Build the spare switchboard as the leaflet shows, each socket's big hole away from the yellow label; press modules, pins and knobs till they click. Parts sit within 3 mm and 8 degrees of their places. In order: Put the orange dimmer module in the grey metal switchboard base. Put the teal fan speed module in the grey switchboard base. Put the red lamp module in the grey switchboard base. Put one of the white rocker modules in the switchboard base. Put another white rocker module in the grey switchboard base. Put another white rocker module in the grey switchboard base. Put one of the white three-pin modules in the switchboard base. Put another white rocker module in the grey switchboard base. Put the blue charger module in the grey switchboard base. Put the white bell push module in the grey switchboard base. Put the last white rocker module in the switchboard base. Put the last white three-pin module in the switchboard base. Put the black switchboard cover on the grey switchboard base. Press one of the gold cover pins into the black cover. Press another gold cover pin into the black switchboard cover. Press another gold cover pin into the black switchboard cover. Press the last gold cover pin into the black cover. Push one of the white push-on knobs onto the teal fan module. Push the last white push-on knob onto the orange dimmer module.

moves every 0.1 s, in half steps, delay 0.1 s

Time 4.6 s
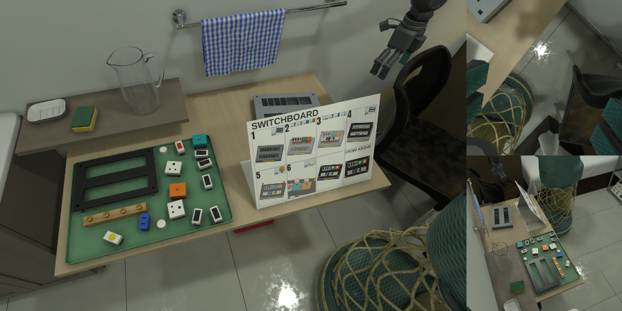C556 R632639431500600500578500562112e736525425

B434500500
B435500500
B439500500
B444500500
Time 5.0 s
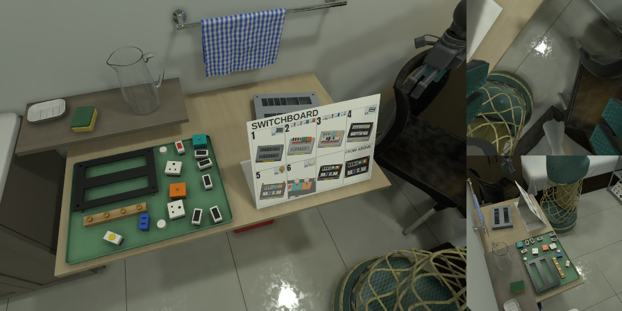C556 R649638409500600500578500563112e754525403

B450500500
B459500500
B470500500
B483500500
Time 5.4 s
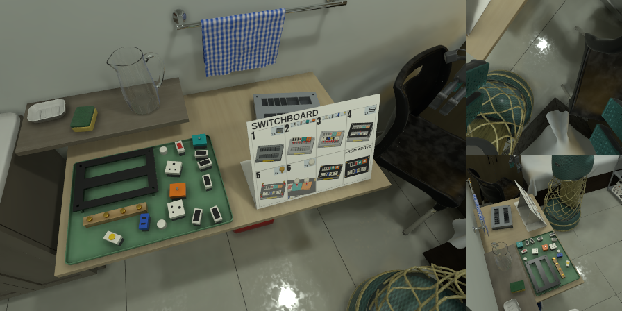C556 R662638393500600501578500563112e768525387

hold
B499500505
B500500514
B500500523
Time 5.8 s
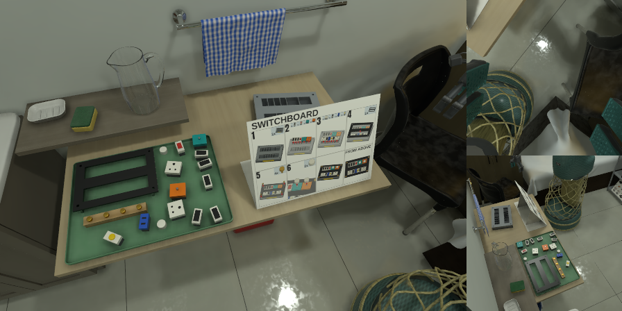C556 R662639391500600500577500563112e770525383

R497498497 B501500532
B501500540
B500500548
R498500499 B500500555
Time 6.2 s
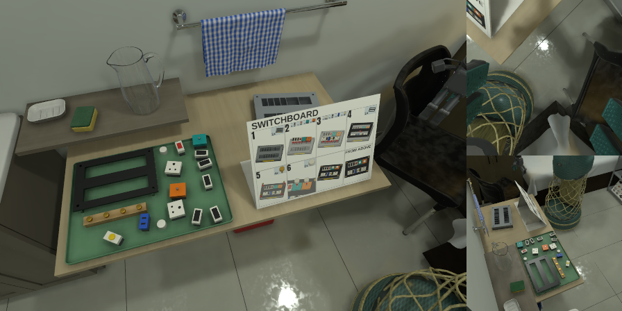C556 R647639385500600500570500571112e756525388

B501500561
B500500566
B500500571
B500500576
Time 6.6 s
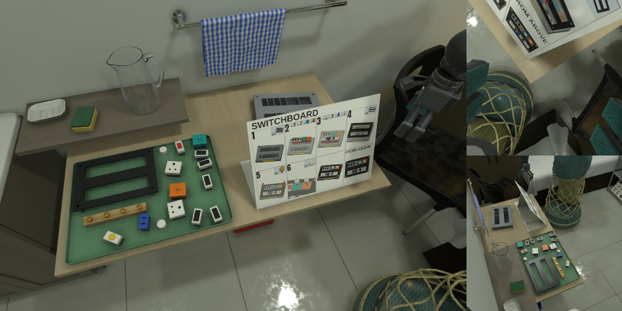C556 R621639370500600500556500583112e729525393

B500500579
R498500498 B500500581
B500500583
B500500582
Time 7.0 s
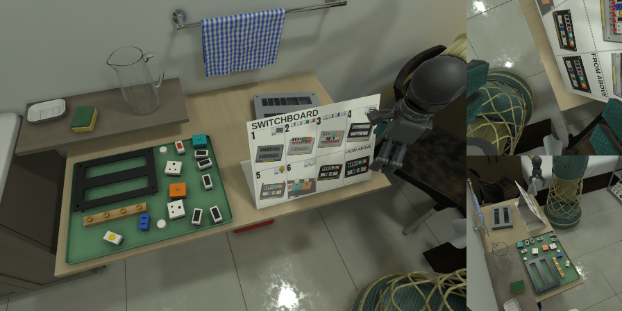C556 R593639344500600500534500594112e693525393

B500500580
B500500580
R501500498 B500500577
B500500572
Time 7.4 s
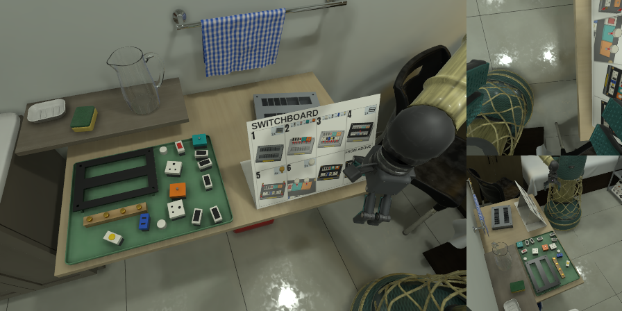C556 R572639311500600500510500599112e657525383

B500500567
B500500562
B500500556
R502500501 B500500549
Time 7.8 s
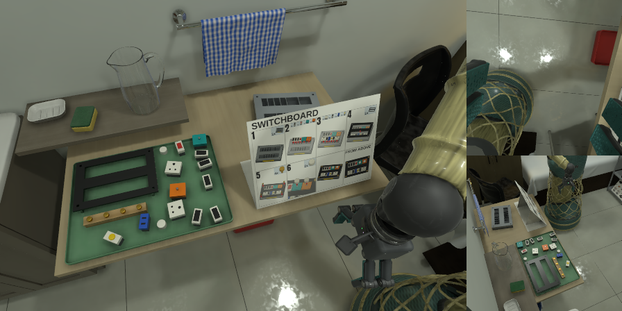C556 R561639282500600500490500600112e629525369

B500500542
R502498501 B500500534
B500500525
B500500517
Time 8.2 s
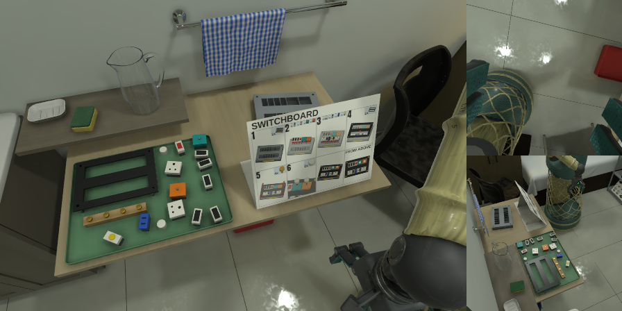C556 R558639264500600500478500598112e613525357

R500500503
B503500501
B510500499
B518500500
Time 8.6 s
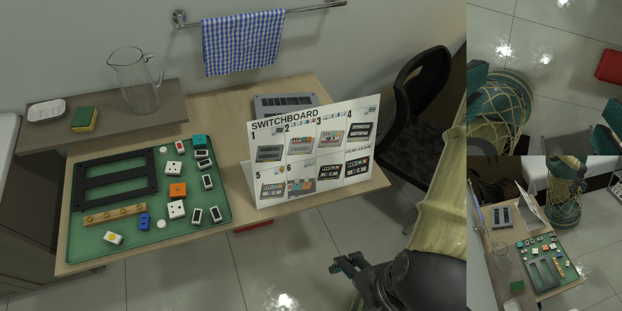C556 R557638261499600500476500597112e610525354

B526500500
B533500499
B541500499
B547500500
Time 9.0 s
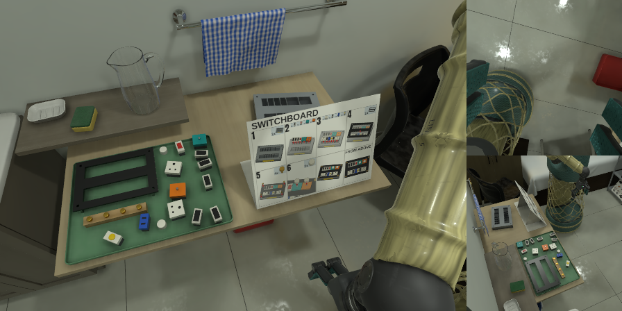C556 R544638258499600500476500597112e599525352

B553500500
B559500500
B563500500
B567500500
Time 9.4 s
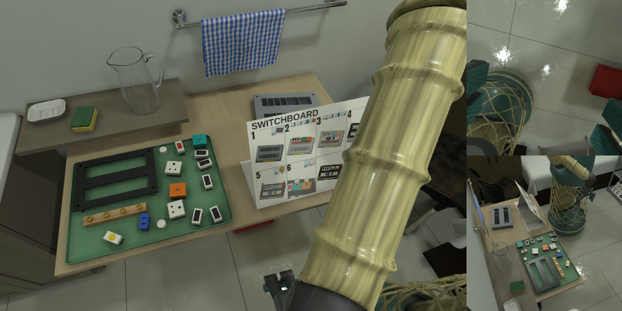C556 R521638252499600500476500597112e577525346

B570500500
B570500500
B570500500
B571500500
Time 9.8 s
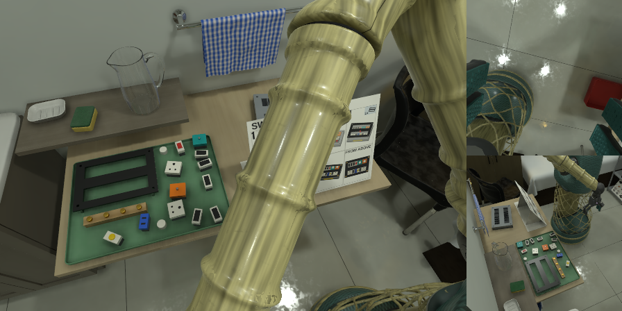C556 R492639245500600500476500597112e548525339

B570500500
B567500500
B563500499
B558500499
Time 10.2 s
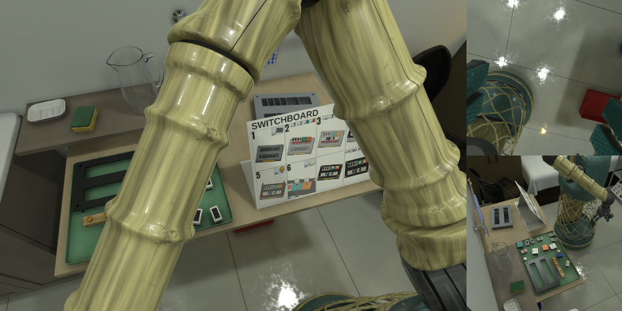C556 R462639238500600500477500597112e519525332

B553500500
B548500500
R503498500 B541500500
B533500500
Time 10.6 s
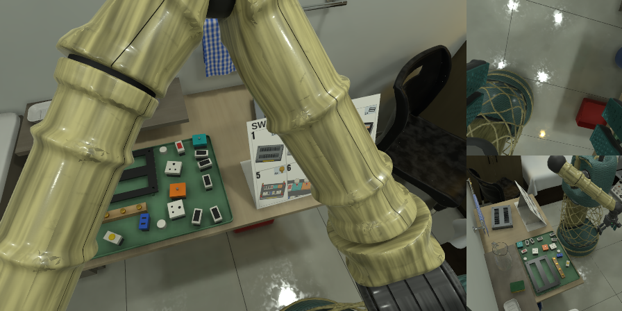C556 R441639233500600500477500597112e496525327

B526500500
B518500500
B510500500
B503500498
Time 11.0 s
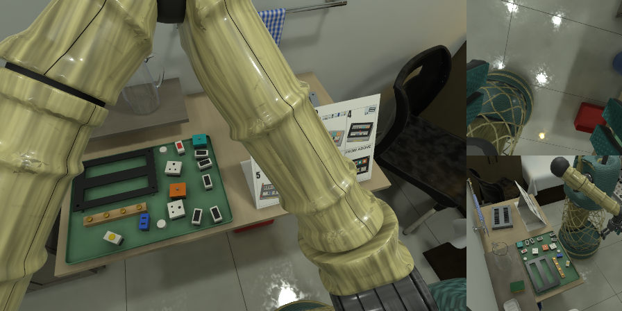C556 R431639231500600500477500597112e485525324

B500500490
B499500479
R500500503 B499500468
B499500458
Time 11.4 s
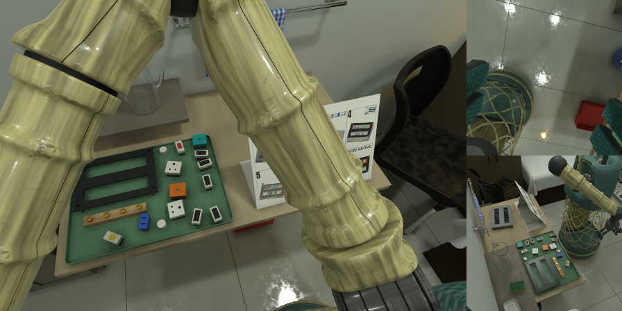C556 R432639237500600500481500598112e488525327

B500500448
B500500440
R502500501 B500500433
B500500427
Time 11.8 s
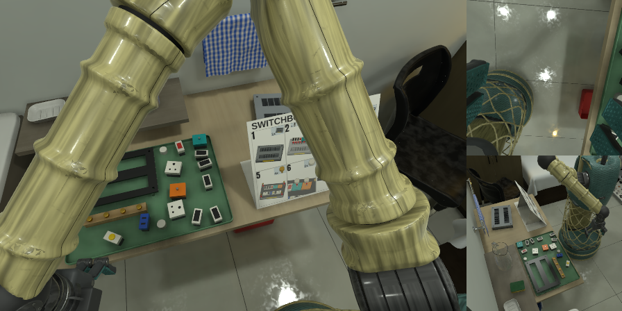C556 R438639263500600500497500600112e506525341

R502498501 B500500425
B500500422
B500500421
B500500422
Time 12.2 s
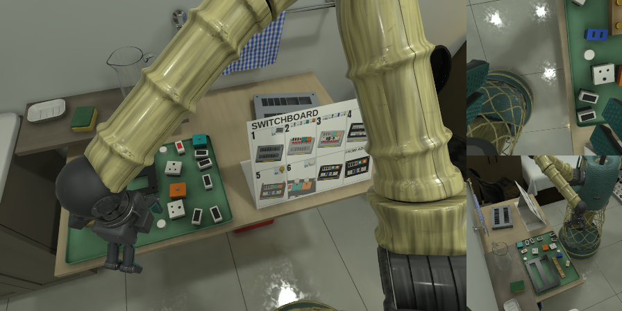C556 R454639296500600500520500598112e537525356

B500500425
B500500430
B500500436
B500500443
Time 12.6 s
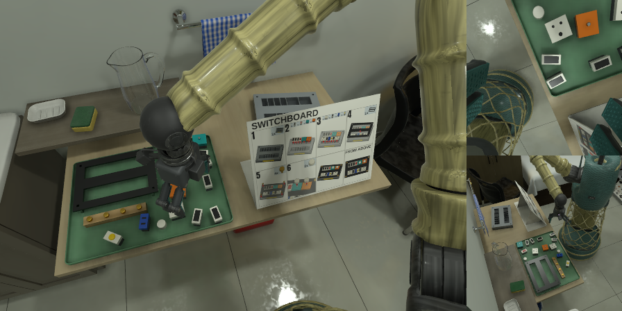C556 R476639323500600500541500591112e571525363

R498500498 B500500451
B500500462
B500500471
R498500498 B500500483
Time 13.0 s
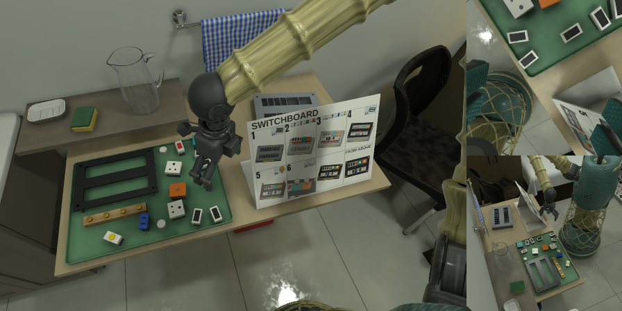C556 R492639337500600500553500585112e594525364

R496500496 B500500493
hold
hold
hold
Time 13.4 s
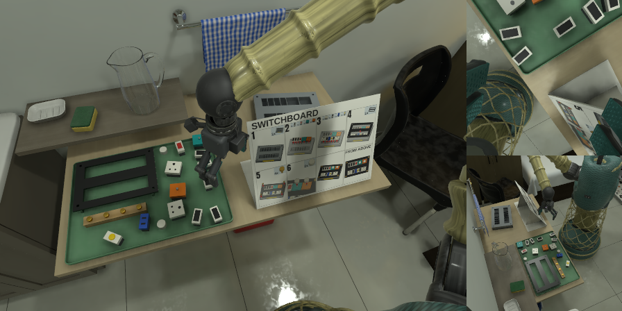C556 R494639339500600500555500583112e598525363

hold
E491500
E468499
E436499
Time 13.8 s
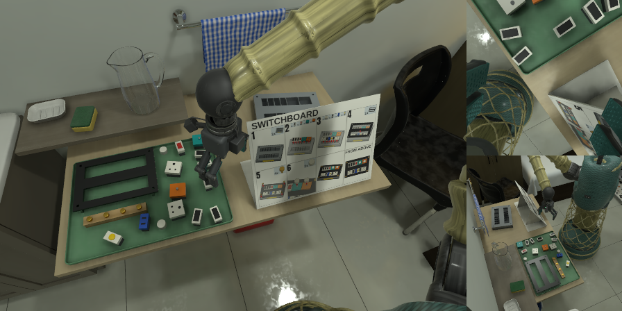C556 R494639339500600500555500583112e598525363

E402498
E376497
E362497
E362497
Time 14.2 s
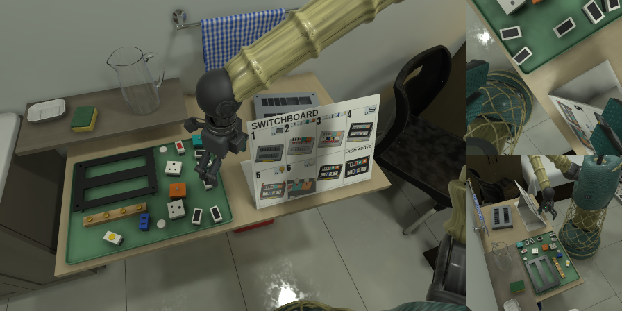C556 R494639339500600500555500583112e598525363

E376497
E403498
E438498
hold
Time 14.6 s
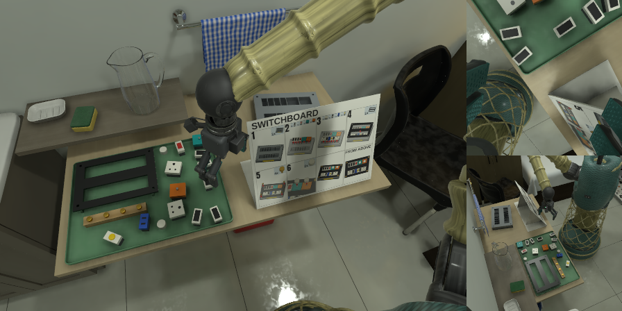C556 R494639339500600500555500583112e598525363

hold
hold
hold
hold
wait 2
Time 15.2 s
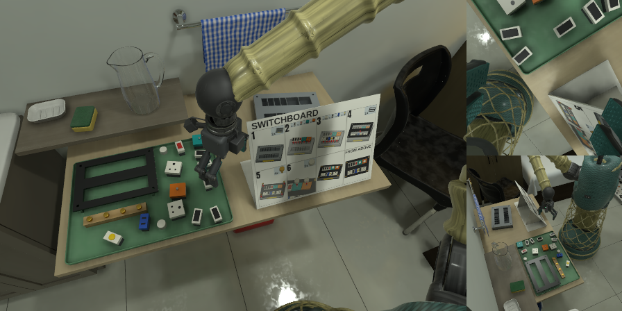C556 R494639339500600500555500583112e598525363

R500500500
R498502499498502499500
R497506496496504498500e488494494
R496512495497506496500e479490489
R492514494498506495500e472488485
R491518495496508494500e465488484
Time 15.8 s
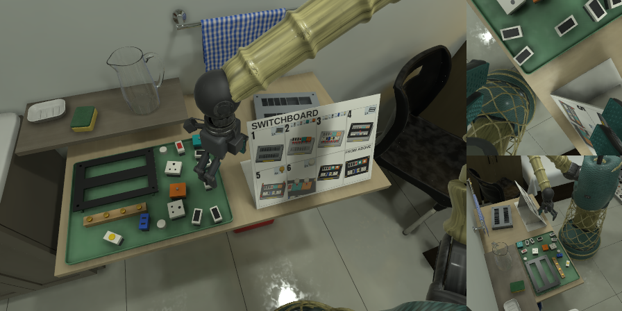C556 R494640338501600499557501582112e596524362

R489522495494512495500e460486482
R486524493492514494500e453484478
R483528494493516492500e447484473
R480530494495518493500e441484470
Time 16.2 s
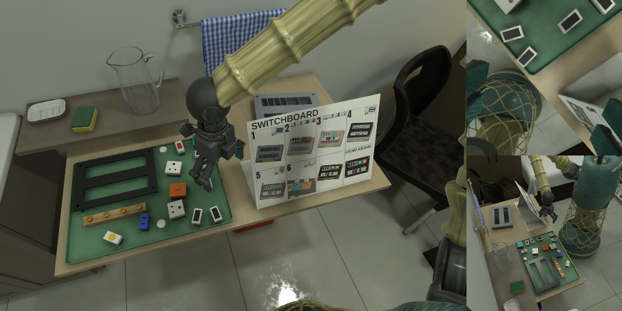C556 R491645337506600494564501577112e587521358

R479530496495518493500e437484465
R477532497495520493500e431484463
R473534500496522494500e431488460
R470534501498522495500e428490456
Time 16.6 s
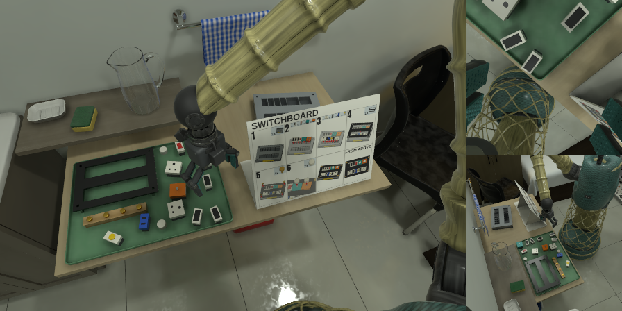C556 R487652336510599489574500567112e573518350

R469534504499524497500e427492454
R465534507501524498500e426494451
R464534509503524499500e424498450
R462534512504524500500e425502448
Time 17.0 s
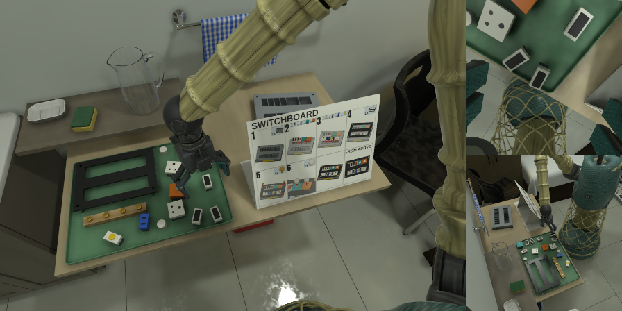C556 R479660337511598486585498553112e557516340

R461532514506524501500e428504447
R461530514506522501500e431508447
R460528516508520502500e435508447
R460524516509520505500e439510448
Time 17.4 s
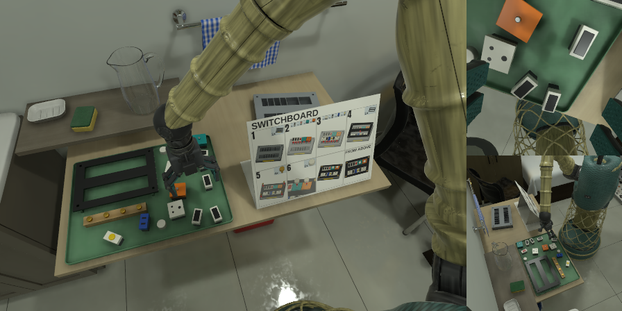C556 R471667340509599487593496536112e541517329

R462522517509518505500e445510449
R464520518509516505500e450512452
R468518515509514505500e455512457
R469514513509512505500e460510459
